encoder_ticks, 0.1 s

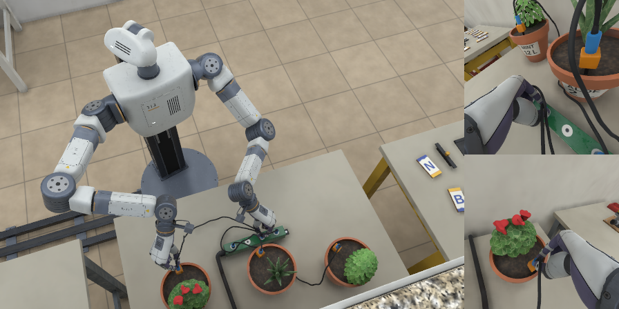R joints 108 40 -114 103 59 -84 136, 631 -233 219, 31 16 -94, 46 -89 1, 0, tips 16 40 124, 16 58 126, 6 44 67, -10 42 60, -22 41 54. L joints 48 18 -52 88 9 -91 98, 666 105 84, 26 -24 -94, -68 -73 0, 0, tips 16 -36 124, 16 -53 125, 7 -44 64, -10 -42 57, -22 -41 52. Torso joints 673. Base. Camera 1007 -219 1540, -42 24 -87, 52 86 -1
3277,2507,756,3219,2722,1095,3595,0,16,40,124,16,58,126,6,44,67,-10,42,60,-22,41,54,2597,2249,1461,3046,2146,1016,3162,0,16,-36,124,16,-53,125,7,-44,64,-10,-42,57,-22,-41,52,673,0,0,2048

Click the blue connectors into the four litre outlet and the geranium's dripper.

3274,2505,755,3218,2725,1095,3595,0,15,41,124,17,52,124,6,44,69,-10,41,61,-21,40,55,2595,2249,1459,3039,2146,1020,3161,0,16,-47,121,18,-46,122,7,-45,64,-10,-42,57,-21,-41,51,673,0,0,2048
